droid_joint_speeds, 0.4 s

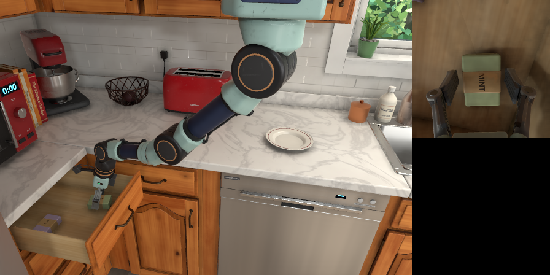R joints 16 37 39 11 -61 144, 578 -121 28, 30 9 -95, 28 -96 0, 70. Torso joints 400. Camera -15 637 800, 19 -85 -50, -98 -22 1

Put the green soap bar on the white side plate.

[0.00, 0.04, -0.13, 0.01, 0.09, -0.02, 0.27, 0.000]
